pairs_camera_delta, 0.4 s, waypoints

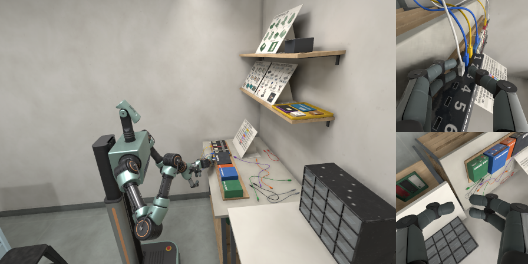R 4 263 1149, 55 54 64, 10 -80 59, 21, tips 0 -20 130, 12 19 131, -12 18 130. L 132 258 1904, 32 1 95, 4 -100 -1, 19, tips 0 19 145, 12 -17 147, -12 -18 146. Base. Camera 1800, -8 -93 -35

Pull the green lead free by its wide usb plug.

R: position x=+0 y=+0 z=+0 grip=-1 thumb thumb_x=+0 thumb_y=+0 thumb_z=+0 index index_x=+0 index_y=+0 index_z=+0 middle middle_x=+0 middle_y=+1 middle_z=+0 | L: position x=-17 y=-39 z=-29 rotation rx=-6.9 ry=+0.6 rz=+0.0 grip=-1 thumb thumb_x=+0 thumb_y=+0 thumb_z=+0 index index_x=+0 index_y=+0 index_z=+0 middle middle_x=+0 middle_y=+0 middle_z=+0 | base forward=+0 left=+0 turn_left=+0.0
